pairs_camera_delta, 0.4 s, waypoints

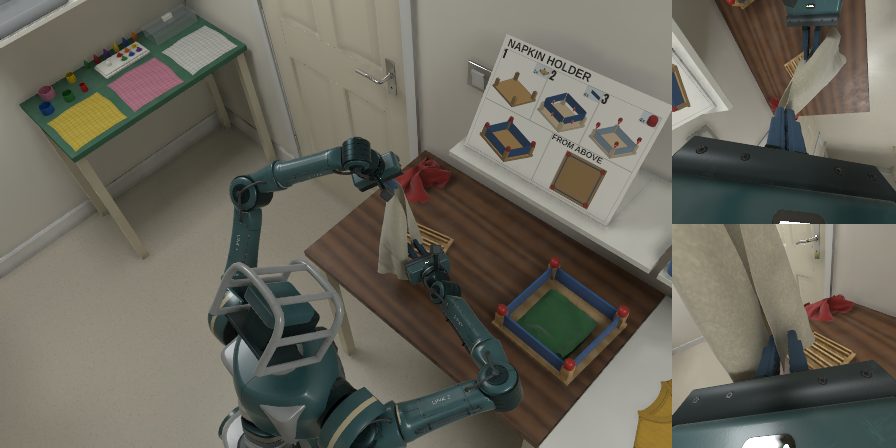R 212 60 1706, -30 -55 78, 93 -36 11, 13. L 138 -97 1519, 45 26 85, -86 37 34, 2. Base. Camera 2369, -14 -61 -78

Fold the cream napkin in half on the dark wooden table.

R: position x=+1 y=+3 z=+1 | L: position x=+0 y=+0 z=+0 rotation rx=+0.0 ry=+0.0 rz=-0.1 grip=-2
